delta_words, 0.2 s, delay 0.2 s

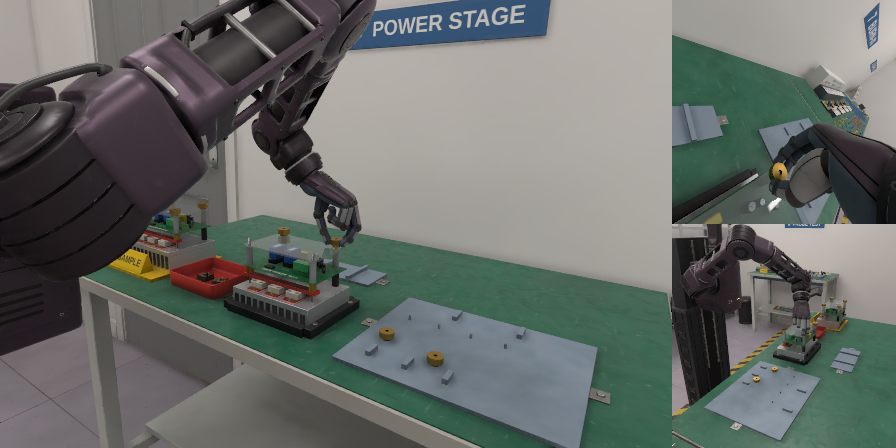R 5 200 703, 0 100 0, 99 0 -10, 13, tips 11 26 104, 20 52 105, 5 51 105, -9 35 47, -18 35 43. Base. Camera 324, 1 24 97, 100 -2 0

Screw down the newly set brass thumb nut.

R right 1 up 1 away 1 ccw 5 open 3t500498500i500502500m500502500r500500500l501499500 B500500500
